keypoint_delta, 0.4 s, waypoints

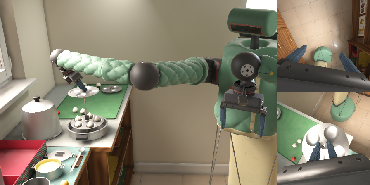R -313 582 1588, 41 87 27, 56 0 -83, 23. L 306 507 947, 0 100 0, -84 0 54, 110. Base. Camera 830, -2 36 93, 100 5 0

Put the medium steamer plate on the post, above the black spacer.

R502506492514500481488500519 L500500500 B500500500
